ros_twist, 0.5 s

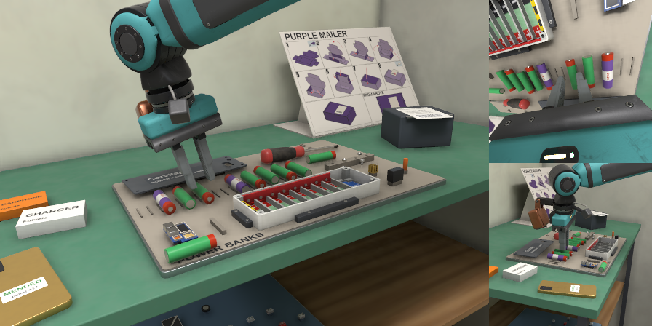R 554 210 897, -1 -23 -97, 4 97 -23, 23. Camera 25 431 1106, 82 -47 -32, -51 -86 -5

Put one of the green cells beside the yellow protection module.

twist: {linear: {x: 0.000, y: 0.002, z: -0.031}, angular: {x: 0.00, y: 0.00, z: 0.00}}
gripper: {position: 0.023}
